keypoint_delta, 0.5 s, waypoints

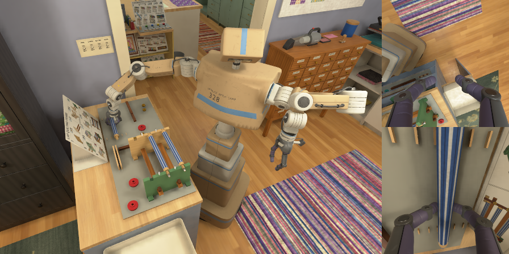R -508 1077 1153, -26 95 17, -90 -17 -41, 21, tips 0 -19 145, 0 18 146. L 398 797 617, -9 99 -15, 11 -14 -98, 34, tips 0 26 146, 0 -25 147. Base. Camera 1116, 2 69 73, 100 -3 0

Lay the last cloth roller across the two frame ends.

R531405460490499486526508481t500523490i500467483 L501500501500500499500500499i500500500 B500500500
